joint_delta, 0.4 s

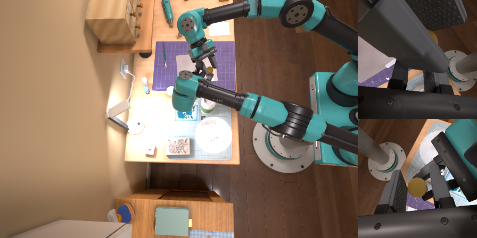R joints -1 58 48 -156 -104 -121, 721 -82 342, -48 63 -61, 80 61 0, 35. L joints -16 68 33 42 99 79, 728 -72 289, -47 -75 -46, -85 53 0, 23. Camera 755 340 1118, 9 -25 -97, -99 -9 -7

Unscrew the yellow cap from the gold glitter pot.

R510443616541636549499 L505429646517349499477
